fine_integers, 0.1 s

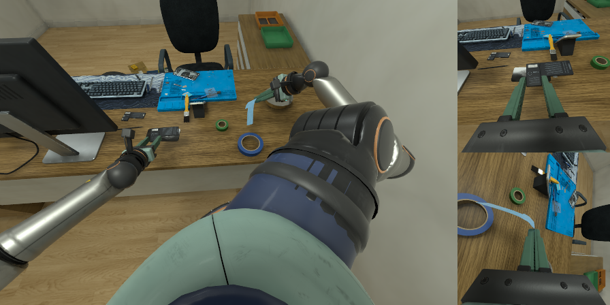R 325 -509 158, 68 7 -73, 64 -53 55, 0. L 520 -121 114, 62 -58 -53, -69 -73 0, 33. Camera 84 -51 598, 33 -38 -86, -76 -65 0
32530,-50931,15847,23234,13208,9664,6,51992,-12109,11417,22997,-9117,12712,3307

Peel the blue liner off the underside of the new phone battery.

31666,-54928,16050,23229,11499,8401,0,51865,-10472,8296,24645,-7801,12341,0
